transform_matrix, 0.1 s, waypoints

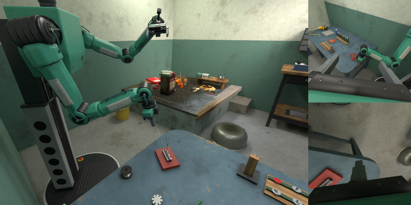R 531 -257 87, 21 10 -97, 38 91 17, 0. L 607 32 530, -20 -89 -41, -97 25 -7, 110. Camera 416 -930 527, 16 90 -41, 98 -18 0
right matrix: -0.903 0.378 0.206 0.531 0.404 0.909 0.100 -0.257 -0.149 0.174 -0.973 0.087; gripper: 0.000
left matrix: -0.168 -0.965 -0.200 0.607 -0.377 0.250 -0.892 0.032 0.911 -0.074 -0.405 0.530; gripper: 0.110

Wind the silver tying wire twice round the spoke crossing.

right matrix: -0.737 0.631 0.242 0.589 0.667 0.736 0.116 -0.256 -0.104 0.247 -0.963 0.087
left matrix: -0.169 -0.965 -0.200 0.607 -0.376 0.250 -0.892 0.033 0.911 -0.075 -0.405 0.530
